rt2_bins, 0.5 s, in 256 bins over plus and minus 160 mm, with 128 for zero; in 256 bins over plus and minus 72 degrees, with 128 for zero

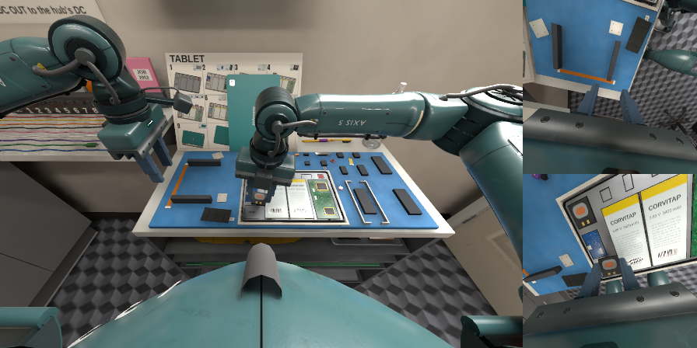R 363 4 56, 1 12 -99, -12 -99 -12, 33. L 375 211 132, 1 0 -100, -100 0 -1, 39. Base. Head 0 46. Camera 110 0 388, 70 0 -72, 0 -100 0

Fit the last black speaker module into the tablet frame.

0 118 138 116 129 127 138 197 128 128 128 128 128 128 165 128 128 128 128 128
